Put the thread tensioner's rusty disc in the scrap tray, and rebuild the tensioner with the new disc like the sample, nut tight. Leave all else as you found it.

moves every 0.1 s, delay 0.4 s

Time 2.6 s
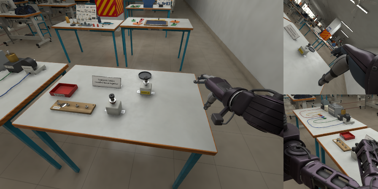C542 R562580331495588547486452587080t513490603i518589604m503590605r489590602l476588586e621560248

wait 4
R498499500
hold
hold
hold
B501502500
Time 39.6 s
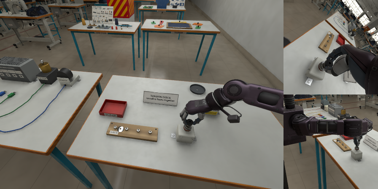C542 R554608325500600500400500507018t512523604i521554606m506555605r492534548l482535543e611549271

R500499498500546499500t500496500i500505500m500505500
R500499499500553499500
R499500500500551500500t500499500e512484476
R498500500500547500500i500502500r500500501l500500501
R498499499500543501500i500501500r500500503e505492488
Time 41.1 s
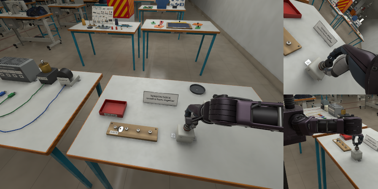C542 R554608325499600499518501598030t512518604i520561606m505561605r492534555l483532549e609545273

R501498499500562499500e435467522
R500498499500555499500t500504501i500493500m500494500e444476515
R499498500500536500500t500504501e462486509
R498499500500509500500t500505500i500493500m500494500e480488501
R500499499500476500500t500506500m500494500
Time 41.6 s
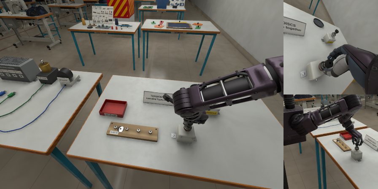C542 R555608325500600500594500535030t512518604i520561606m505561605r492534555l482532549e579523291

R499499499500453500500t501504499i500496499m500498499
R499499499499442500500t501511497i499494498m500496498r500500499l500501499e541501482
R498500499499440500500t501518494i499491496m500494496r500500497l500500498e559515478
R498500499500440501500t500519493i498489496m499491496e572531471
R498499499501440501500t500518494l501500498e574541462
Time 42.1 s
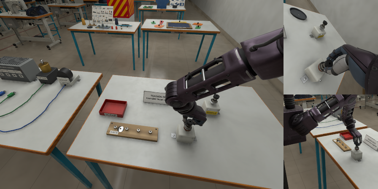C542 R555608325500600500594500535020t513521605i520555606m505554606r492534555l482532549e572516290

R499499499501440500500r500500498l501501498e569547455
R499499499501442500500r500500498e553546456
R500499499500447500500r500500498l500500498e536532463
R500499498500450501500
R500499499500456501500r500500498l500500498
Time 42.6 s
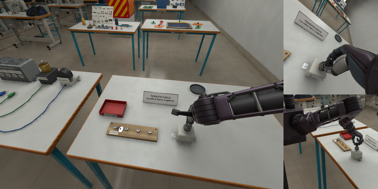C542 R554608325500600499526501597018t513523604i520555605m504555605r492534552l483533547e597526279

R500499499500462501500e503499494
R500499500500465500500e505514498
R500499500500463500500i498488497r500501499l500501499e506528501
R500499500500458500500e503533506
R499499499500453501500
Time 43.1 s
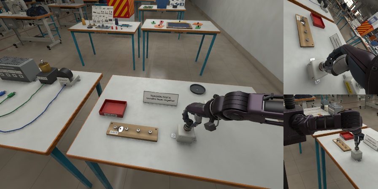C542 R554608325501600500438501578018t513524604i520555605m504555605r492534549l482533544e613538264

R499499499499448501500t500516495r499501499l500501499
R499499499499446501500t500513496i499490497m500493497
R499499499500457501500t500505499i500496499m500497499r500500499l500501500
R499499499500476500500t500499500i500501500m500501500r501499501l500499501e488500516
R499499499500490499500t500498500i499504500m500503500
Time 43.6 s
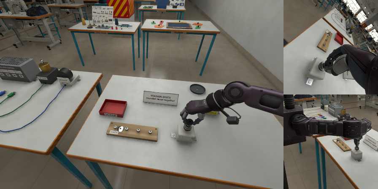C542 R554608325500600500401500515018t513524604i520555606m504555605r492535548l482534543e612550270

Rt500496500i499505500m500505500
R499499499i500505500
Ri500504500
Rm501501500r499500503l500500501
R499500500501511500500i500500499l500499504
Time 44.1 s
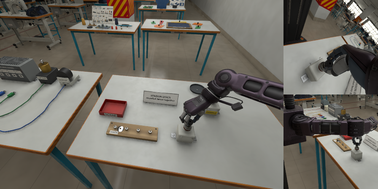C542 R554607325500600500404500473024t513520604i519558606m504558605r492534549l482534544e606551277

R499500500501532500500r500499503
R500500499500549500500r500499503
R500499498500553500500r500500502e518489470
R499499498500551500500r500500502l501500501
R498499499500546500500l501500501
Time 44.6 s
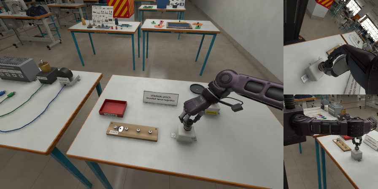C542 R554608325500600500400500492029t512518604i520561605m505560605r492534551l482533547e609551273

R497499499500544501500r500500502l500500501
R498499500500542500500l500500502
R499499500500543500500
R499499501501546500500
R499499501501550500500
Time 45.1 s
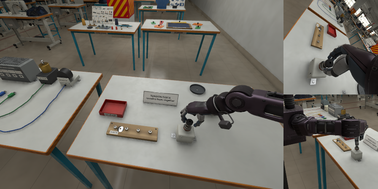C542 R554608325501600500428501570029t512518604i520561605m505560605r492533554l482533548e615546263

R499499501501555500500e481497530
R498500501500559500500e469483541
R498500501500560500500e453464547
R498499500500560499500e439448545
R500498500500561498500e431446538
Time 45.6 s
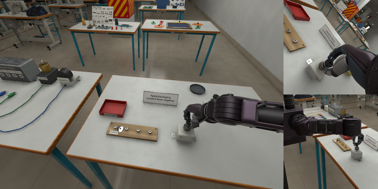C542 R554608325500600499502501600029t512518604i520561605m505560605r492533555l482533550e611546270

R501498500500562498500e432459530
R501498500500562499500e440473522
R500499500500550500500t500505500i500496500m500495500e456485514
R499499500500532500500
R499499499500503500500i500496500m500495500e484489500
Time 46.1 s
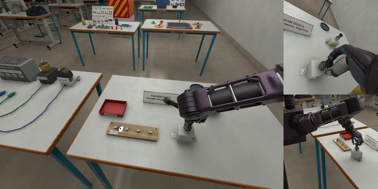C542 R555608325500600500587500549029t512518604i520561605m505560605r492533555l482533550e583525289

R499499499500473500500t500499500i500496500m500495500e495482492
R499499499500453500500i500496500m501500500
R499499498499447500500m500501500e531496483
R499500499499446500500t500505499i500499500m500498499e549511480
R498500499500445500500t501509498i500497499m500495498r500501499l500500499e565528474
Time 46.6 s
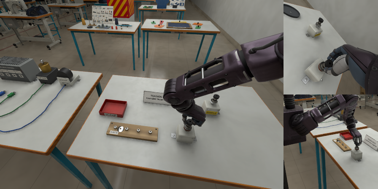C542 R555608325500600500599500511022t512521605i520557605m505555605r492533555l482533550e571520292

R498500499501446501500t501513497i499495499m500493498r500500497l501500498e569540468
R498500499501446501500i499494498e567547461
R498499499501446500500m500493498l501500498e555547459
R498500499500447500500i499493498r500500498l500500498e542542461
R499500499500450500500r500500498l500500498e527529469
